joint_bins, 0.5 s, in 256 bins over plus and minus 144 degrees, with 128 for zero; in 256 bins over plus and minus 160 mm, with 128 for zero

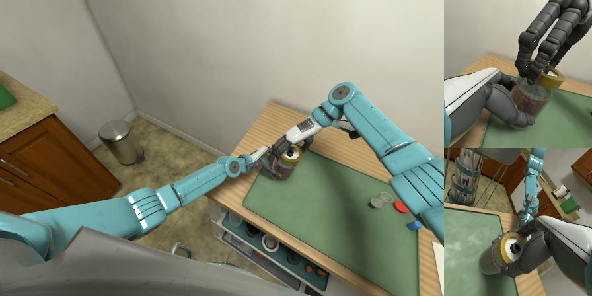R joints 65 13 -54 43 88 -91 -94, 518 -112 145, 0 0 -100, -44 90 0, 73, tips 15 2 124, 24 91 126, 7 91 125. L joints 29 1 -43 59 61 -17 25, 518 -96 61, 1 -87 -50, -100 -1 1, 72, tips 15 -5 125, 21 -94 128, 4 -90 125. Torso joints 413. Base. Camera 109 19 642, 59 15 -79, 25 -97 0

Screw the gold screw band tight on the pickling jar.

116 140 131 159 113 148 179 144 129 147 126 127 119 128 127 120 126 128 128 128 128 128 128 128 151 128 128 128 128 128 128 128 128 128 128 128 128 128
